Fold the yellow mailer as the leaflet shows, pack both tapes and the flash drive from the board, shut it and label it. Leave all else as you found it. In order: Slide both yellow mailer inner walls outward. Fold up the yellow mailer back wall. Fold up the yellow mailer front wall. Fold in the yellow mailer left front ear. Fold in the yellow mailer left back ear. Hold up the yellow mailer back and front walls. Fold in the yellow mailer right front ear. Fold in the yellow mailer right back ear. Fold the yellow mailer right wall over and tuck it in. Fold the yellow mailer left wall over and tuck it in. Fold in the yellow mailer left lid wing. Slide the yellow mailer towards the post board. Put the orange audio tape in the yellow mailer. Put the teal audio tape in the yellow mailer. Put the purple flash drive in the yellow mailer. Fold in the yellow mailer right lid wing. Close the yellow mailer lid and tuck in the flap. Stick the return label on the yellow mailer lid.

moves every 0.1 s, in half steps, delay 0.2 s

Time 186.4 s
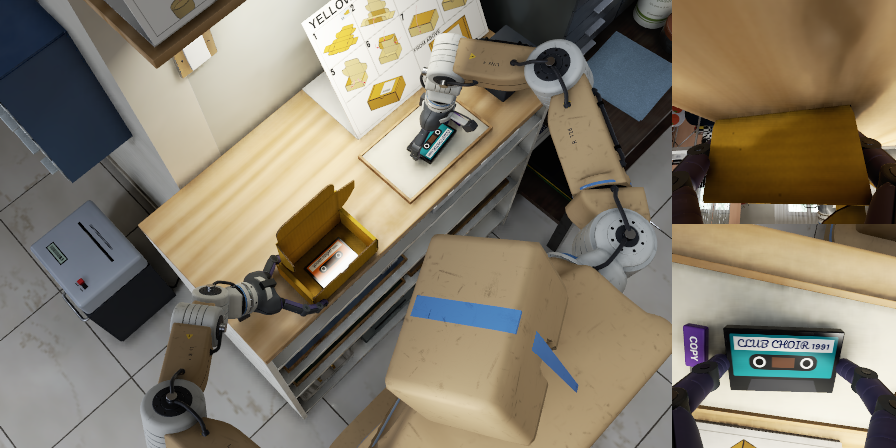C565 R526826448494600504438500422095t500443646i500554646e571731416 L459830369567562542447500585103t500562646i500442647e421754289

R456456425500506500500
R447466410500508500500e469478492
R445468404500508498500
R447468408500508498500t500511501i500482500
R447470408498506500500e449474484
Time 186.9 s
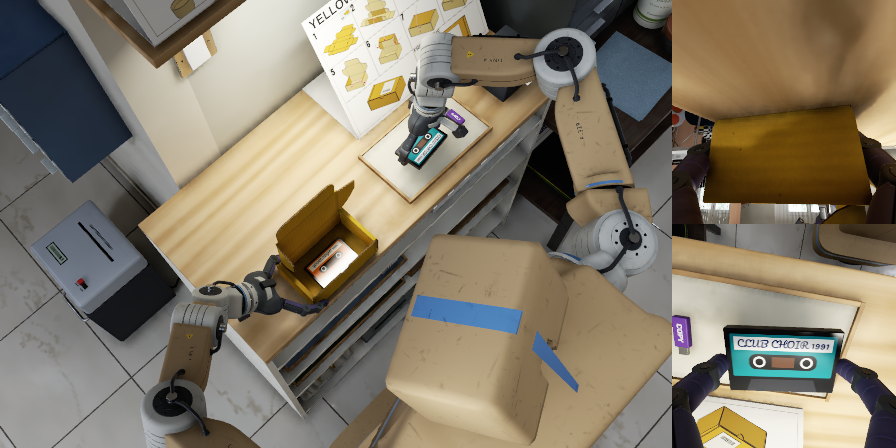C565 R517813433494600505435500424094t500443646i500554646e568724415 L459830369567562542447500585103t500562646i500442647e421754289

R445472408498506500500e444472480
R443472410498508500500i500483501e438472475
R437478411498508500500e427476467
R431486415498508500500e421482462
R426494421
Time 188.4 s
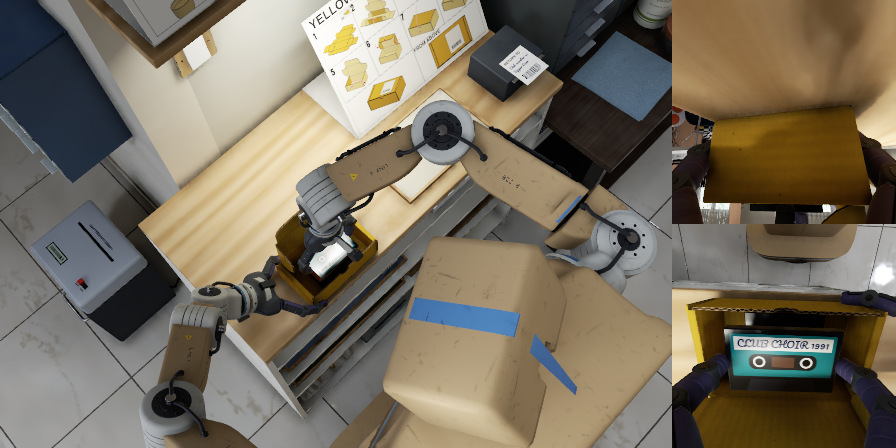C565 R471820378497600505427501432094t500443646i500554647e521729386 L459830368567562542447500585103t500562646i500442647e421755289

R504518500500500502500
R504506500
Rt500510501i500485500
Rt500503500i500495500
Rt500499500i500501500
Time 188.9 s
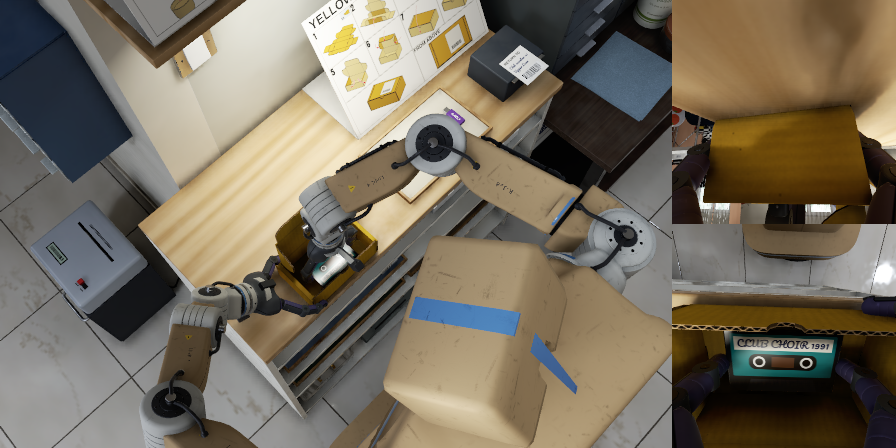C565 R471828379496600505427500432094t500443646i500554647e521733387 L459830368567562542447500585103t500562646i500442647e421754289

Rt500497500i500503500
Rt500495500i500505500
Rt500494500i500508500
Rt500497500i500506500
Ri500503500
hold
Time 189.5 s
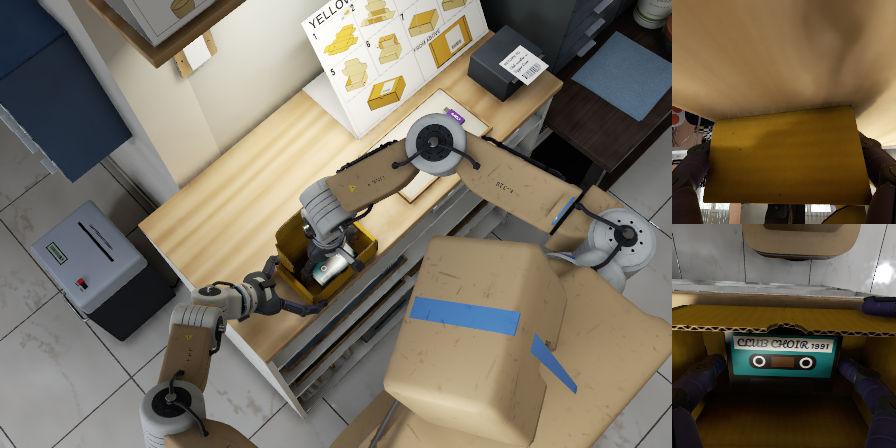C565 R471828379495600505427500432108t500436646i500561647e521733387 L459830368567562542447500585103t500562646i500442647e421754289

hold
R502494500
R504476500
R504452500t500508500i500494500
R504424500t500514500i500488500
R506408504i500488500
R526412520i500488500
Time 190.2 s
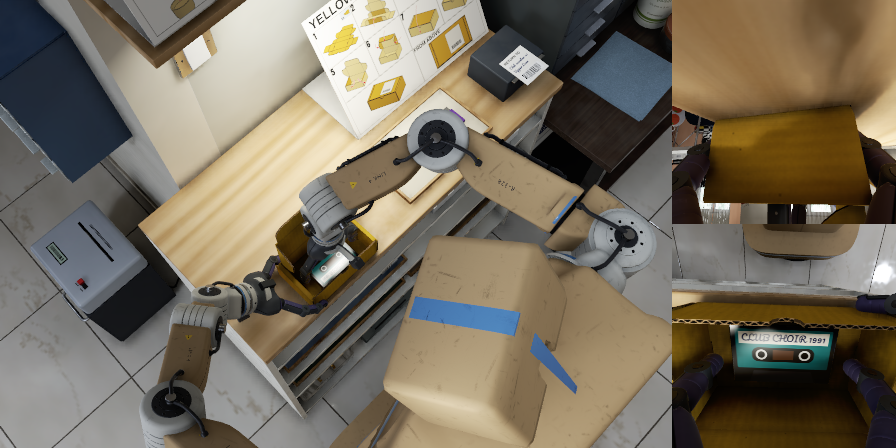C565 R471822379495600505427500432103t500440646i500560647e523728388 L459830368567562542447500585103t500562646i500442647e421754289

R547434541t500503500i500488500e547440533
R567462559t500503500i500488500e560456546
R577484566t500505500i500488500e568476553
R580496570t500508500i500488500
R580498572t500509500i500488500
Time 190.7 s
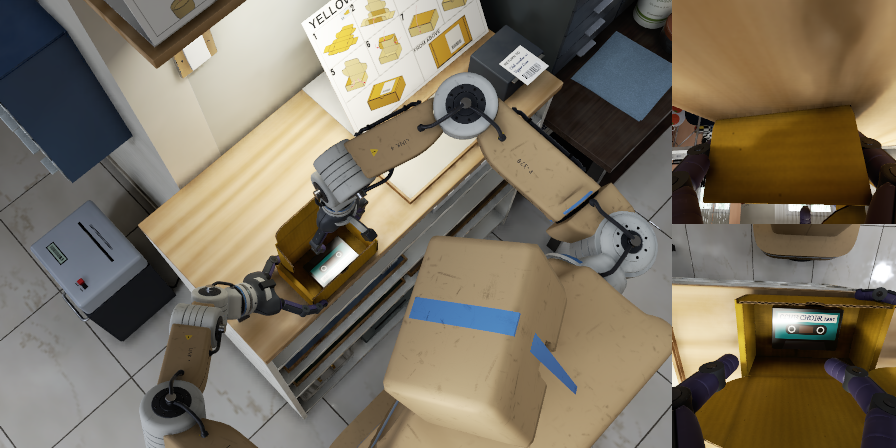C565 R481806388495600505427500432073t500452646i500542647e536716398 L459830368567562542447500585103t500562646i500442647e421755289

R580500574t500508500i500488500
R576502574502502500500t500511500i500489500
R574506579502502502500t500512500i500495500
R566506579502502502500t500512500i500495500
R564508579504502502500t500502500
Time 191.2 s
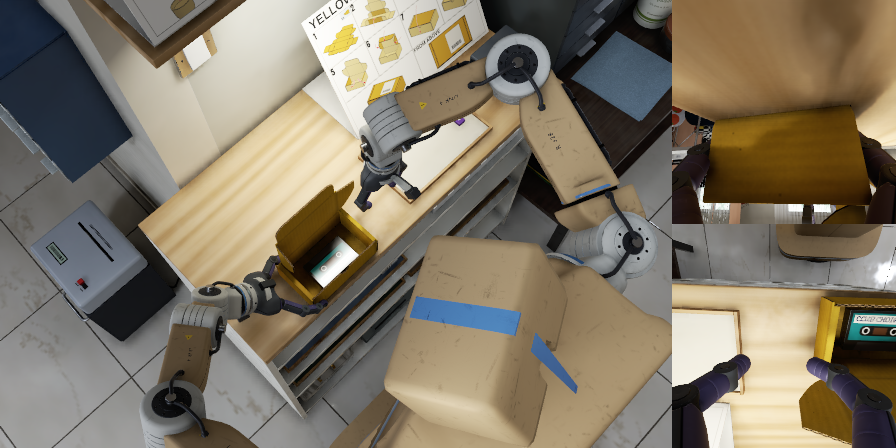C565 R501806408494600506427500432043t500465646i500525647e556716410 L459830368567562542447500585103t500562646i500442647e421754289

R564508581504502502500t500502499i500491498
R564508581504502502500t500505500i500499500
R567508583504504502500t500505499i500496498
R567508583504504502500t500508498i500492497
R564508581t500502500i500503500
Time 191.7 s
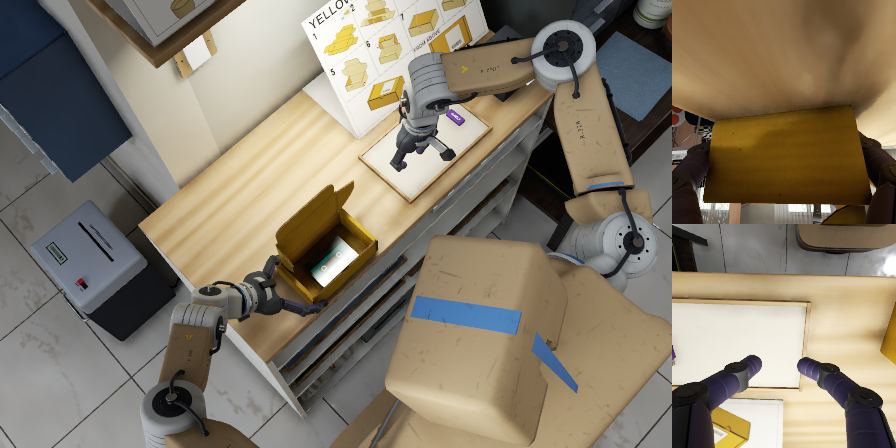C565 R517809429492599508426499433028t500475646i500519646e573719414 L459830369567562542447500585103t500562646i500442647e421754289

R564508581504502502500t500500501i500504502
R564506581504502504500
R564506579504502504500i500503501
R558506574504504502500
R540504547
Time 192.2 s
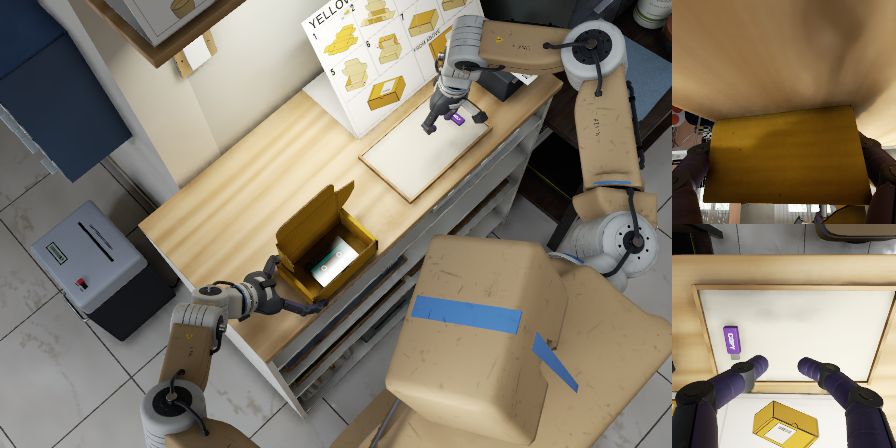C565 R534812451490599510424499435027t500477646i500521647e583723415 L459830369567562542447500585103t500562646i500442647e421754289

hold
hold
hold
hold
R503532508494494494500e458536507
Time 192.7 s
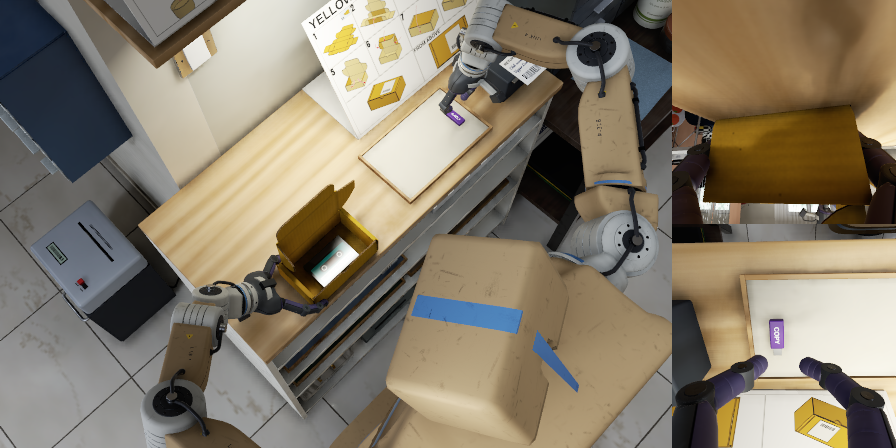C565 R540813460490599511423499436028t500477646i500522646e584725416 L459830369567562542447500585103t500562646i500442647e421755289

R505566518487490489500
R505574512
R500554502498498496500 L500496498
R502540496
R502528496
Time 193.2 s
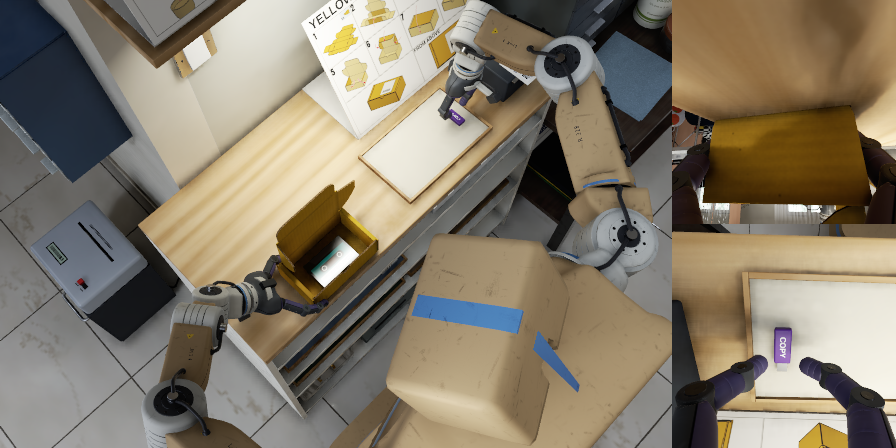C565 R541825463495600504426499433028t500477646i500522646e573735416 L459830369567562542447500585103t500562646i500442646e421754289

R500514496
Rt500505500i500494500
Rt500501500i500498500
Rt500505499i500493498
Rt500510497i500487496
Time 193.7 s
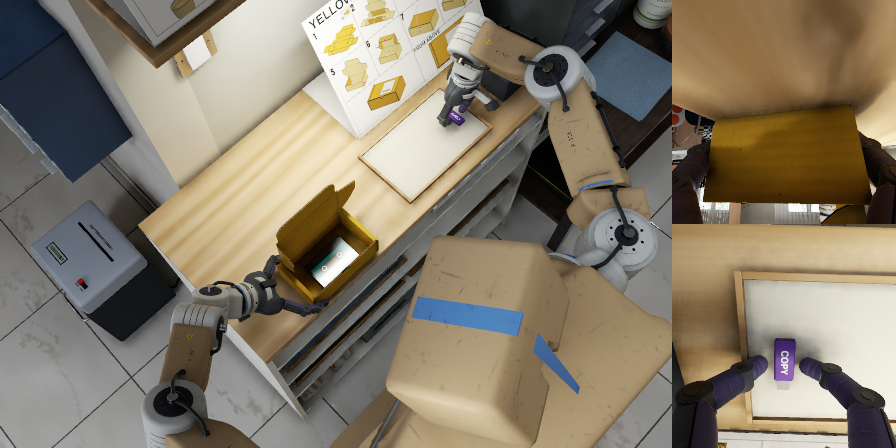C565 R541829463495600505426500433027t500477646i500521646e571737416 L459830368567562542447500585103t500562646i500442647e421754289

Rt500511497i500485495
hold
Rt500509498i500493498
hold
Rt500510498
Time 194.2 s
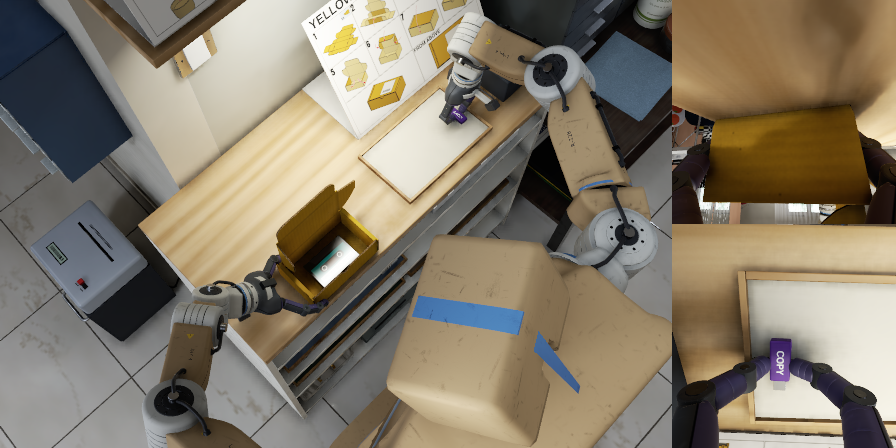C565 R542830463496600506426501433015t500480645i500512644e571737416 L459830369567562542447500585103t500562646i500442647e421754289

hold
hold
R497488492t500510497i500493498
R495468490
R495440490t500509497i500490496
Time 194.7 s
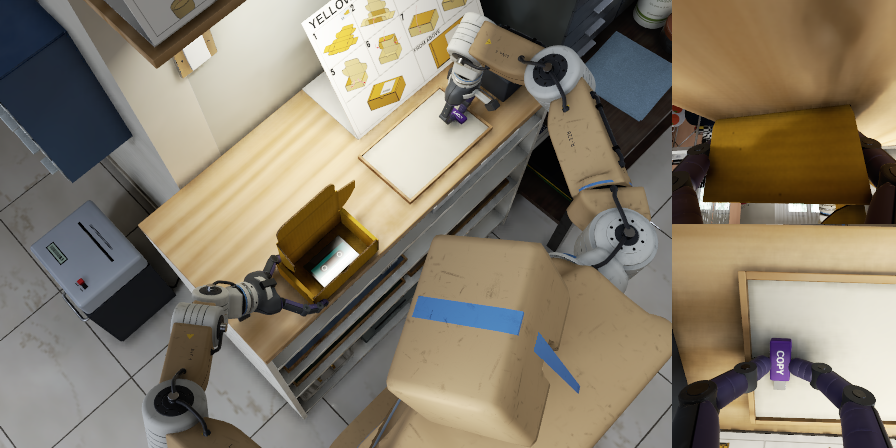C565 R541829463496600505426500433014t500482645i500513644e572737416 L459830369567562542447500585103t500562646i500442646e421754289

R491426481i500488495
R470438452500500500500t500506498i500492497
R448460422t500504500
R450478424t500494503i500508505
R473488456t500498502i500502503
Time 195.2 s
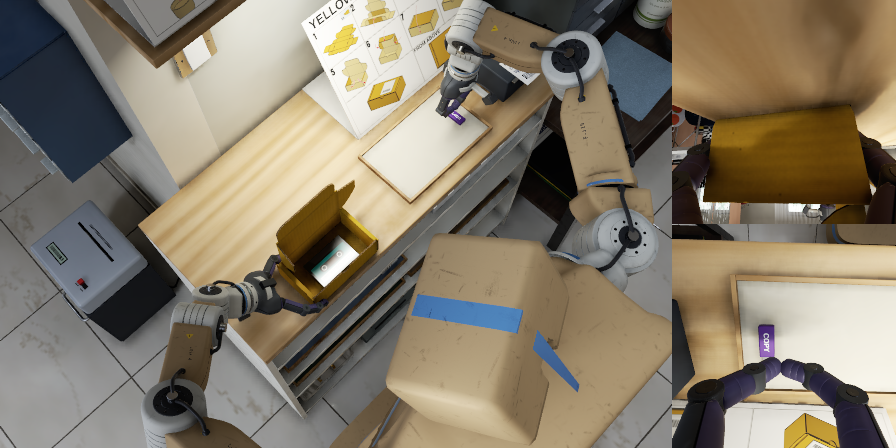C565 R535816454495600506426500433000t500491643i500504642e577728416 L459830369567562542447500585103t500562646i500442647e421754289

Rt500495502i500507504
Rt500502500i500499500
R502496498500500500500t500500501i500504501
R511500511500500498500t500499501i500504501
R525504532498498496500t500494501i500508501
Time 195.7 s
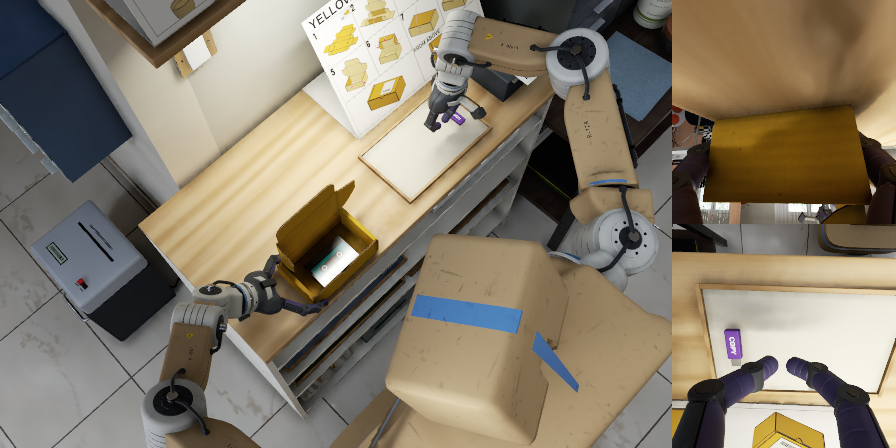C565 R531815449495600505426500433005t500488645i500509645e577727416 L459830369567562542447500585103t500562646i500442647e421754289

R536510545496498496500t500491501i500510501
R538510549496498496500t500492500i500509500
R533520542496498496500i500506500
R527534532496498496500
R515542517498500496500
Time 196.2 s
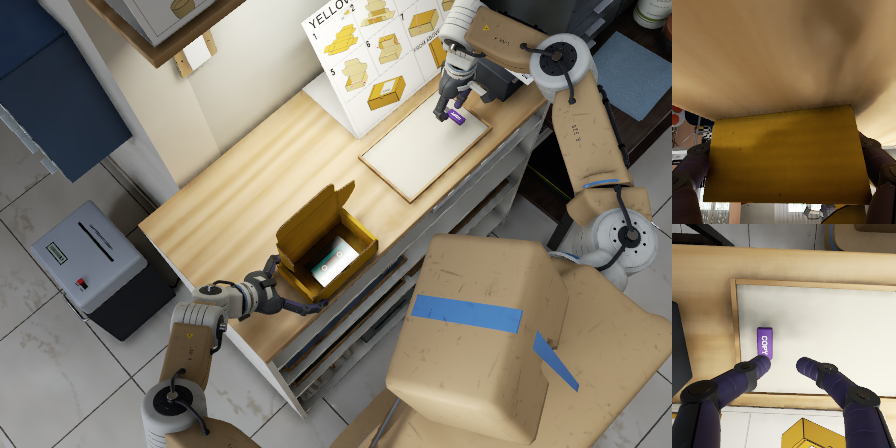C565 R539819460498600501427499432025t500478646i500520646e569731416 L459830369567562542447500585103t500562646i500442647e421754289

R506542506
R502536498
R504526496
R502512494502500500500
hold
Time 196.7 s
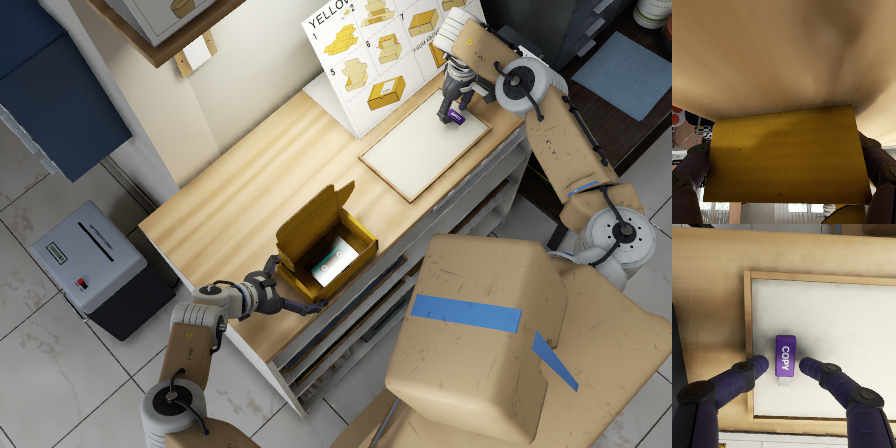C565 R541829464500600499427499431027t500478646i500522647e560741414 L459830369567562542447500585103t500562646i500442647e421754289

Rt500505500i500492500
Rt500507500i500491500
Rt500502499i500497499
Rt500505498i500491497
R504500496t500508497i500486495
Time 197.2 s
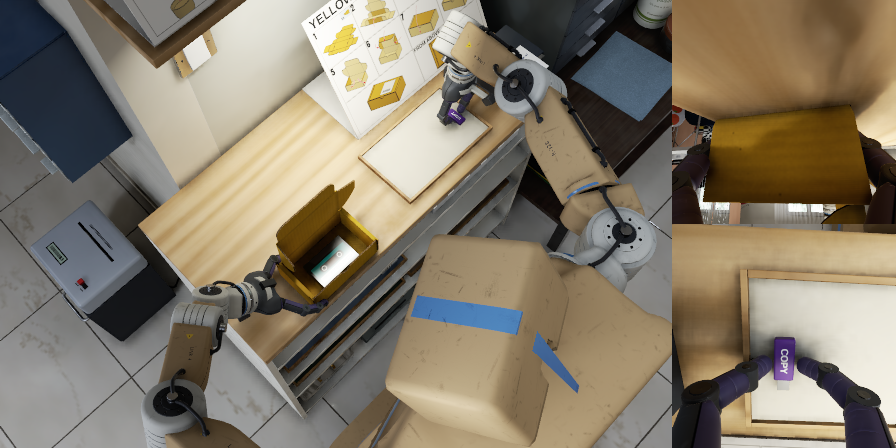C565 R541829463500600500427500431019t500483646i500518647e560741414 L459830369567562542447500585103t500562646i500442647e421754289

Ri500486496
Rt500508498
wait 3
R501492492
R501486492
R502480494
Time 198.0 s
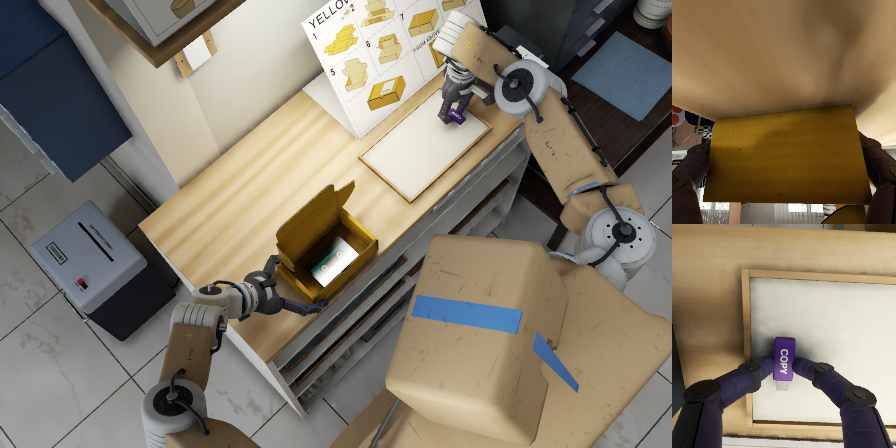C565 R541830464500600500427500431014t500484645i500515646e561741414 L459830369567562542447500585103t500562646i500442647e421754289

R501476492
R501468490504500504500
R499460488509500507500
R501468490
hold
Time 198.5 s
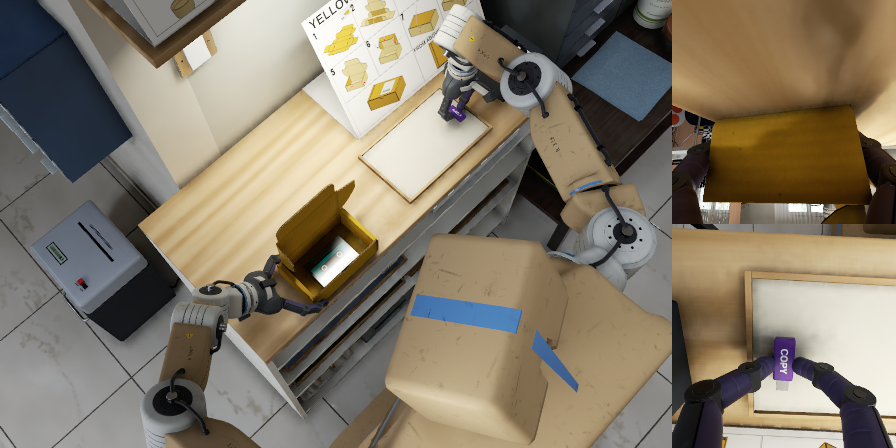C565 R541824463498600502427500431014t500484645i500515646e569735416 L459830369567562542447500585103t500562646i500442647e421754289

hold
hold
R502496494
hold
R490482479
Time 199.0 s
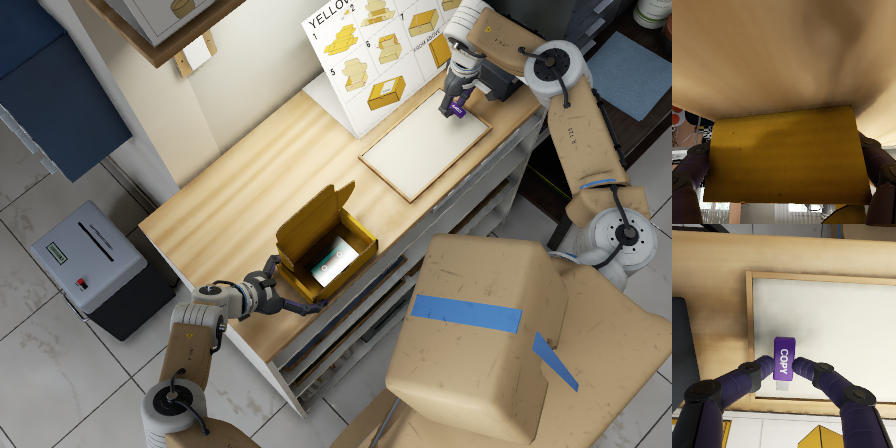C565 R541822463497600503427500431014t500484645i500515646e571734416 L459830369567562542447500585103t500562646i500442647e421754289

R470460452
R453450429500500502500
R443458416e512470499
R441470410500500500500e494470496
R439478408500500500500e482474495
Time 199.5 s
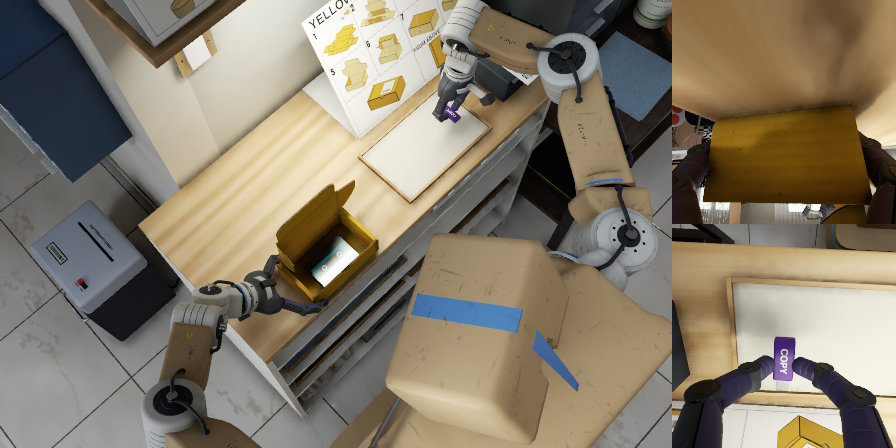C565 R534815453496600504427500431014t500484645i500515646e576728416 L459830369567562542447500585103t500562646i500442647e421754289

R439480408e467472492
R439482408e463478493
R441480410e455484491
R441480410e447476486
R439480408500500500500e440476482
